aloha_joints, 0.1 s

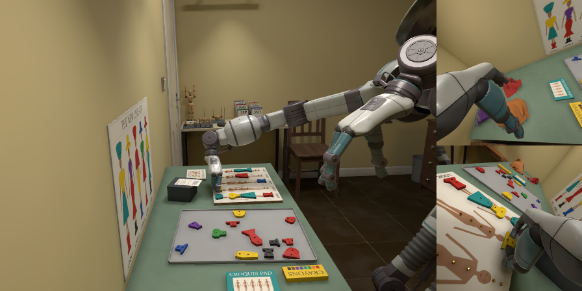R joints 90 47 -79 51 122 -76 -99, 784 -430 11, 0 3 -100, -3 100 3, 14, tips 24 35 132, 26 82 134, 9 56 79. L joints 104 94 -60 141 71 -86 66, 498 416 403, 2 1 -100, -94 -35 -3, 119, tips 22 14 152, 30 -130 154, 6 -130 154. Torso joints 460. Base. Camera 783 1053 645, -1 -96 -26, -100 1 -2
[1.823, 1.647, -1.040, 2.455, 1.231, -1.508, 1.150, 1.00, 0.022, 0.014, 0.152, 0.030, -0.130, 0.154, 0.006, -0.130, 0.154, 1.568, 0.825, -1.372, 0.887, 2.123, -1.333, -1.734, 0.12, 0.024, 0.035, 0.132, 0.026, 0.082, 0.134, 0.009, 0.056, 0.079, 0.460, 0.000, 0.000, 0.000]

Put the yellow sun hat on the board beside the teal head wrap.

[1.823, 1.646, -1.039, 2.454, 1.231, -1.509, 1.150, 1.00, 0.022, 0.014, 0.152, 0.030, -0.130, 0.154, 0.006, -0.130, 0.154, 1.571, 0.830, -1.370, 0.896, 2.122, -1.335, -1.728, 0.15, 0.024, 0.032, 0.132, 0.025, 0.084, 0.135, 0.009, 0.056, 0.079, 0.460, 0.000, 0.000, 0.000]
